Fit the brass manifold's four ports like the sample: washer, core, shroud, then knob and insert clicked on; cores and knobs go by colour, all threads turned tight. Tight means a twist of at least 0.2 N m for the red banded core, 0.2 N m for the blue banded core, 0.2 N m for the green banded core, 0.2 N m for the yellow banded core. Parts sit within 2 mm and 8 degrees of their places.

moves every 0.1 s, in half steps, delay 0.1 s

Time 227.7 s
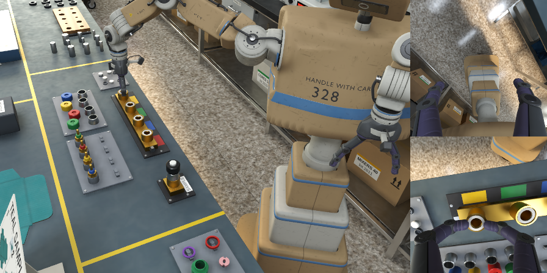C539 R430695555500600500526500404024t500475631i500516631e479594536 L605658423500600500401500515126t500575646i500426647e657580416

R503486500t500491501i500514500
R503472500t500496500
R504462502t500499499i500508499
R502458503t500502499
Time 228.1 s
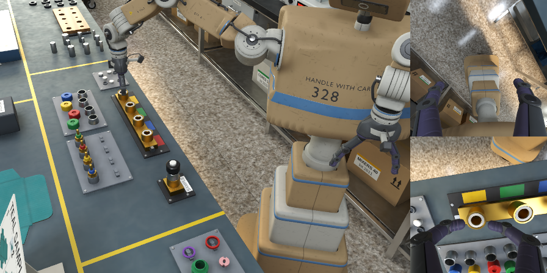C539 R430691555500600500526500403042t500469631i500527632e480590535 L605658423500600500401500516126t500575646i500426647e657580416

R503464500
R503476500500500500500t500501500
R501486502
hold
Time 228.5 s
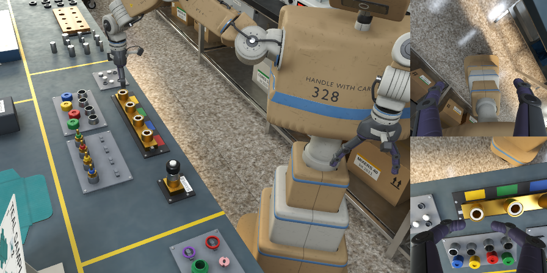C539 R430686555500600500526500403041t500470630i500528631e481587535 L605658423500600500401500516126t500575646i500426647e657580416

hold
R504498502
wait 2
Rt500499502i500502502
Rt500490509i500512510
Rt500476516i500528516
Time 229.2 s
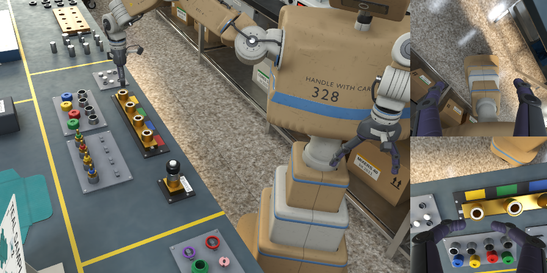C539 R430685555500600500526500403043t500470631i500529632e481587535 L605658423500600500401500516126t500575646i500426647e657580416

Rt500461514i500535514
Rt500469508i500530508
Rt500479501i500521501
Rt500491499
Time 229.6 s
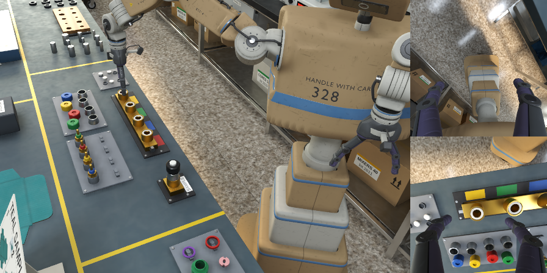C539 R430685555500600500526500403118t500432647i500567648e481587535 L605658423500600500401500516126t500575646i500426647e657580416

hold
Rt500498499
R502494493500494500500t500512500i500488500
R501488477500486500500
